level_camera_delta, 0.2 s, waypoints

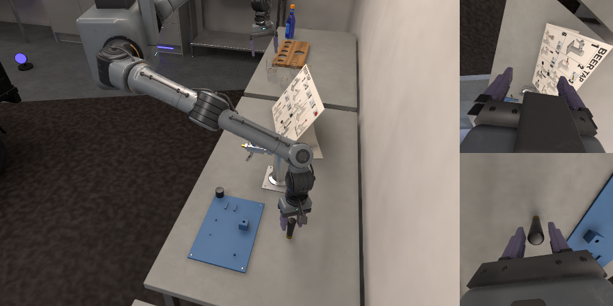R 198 876 665, 0 100 0, -97 0 -24, 47. L 154 590 1427, 11 99 -11, 99 -11 2, 94. Base. Camera 942, -1 64 76, 100 1 0

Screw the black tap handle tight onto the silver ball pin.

R500500500500500500460 L500500500 B500500500
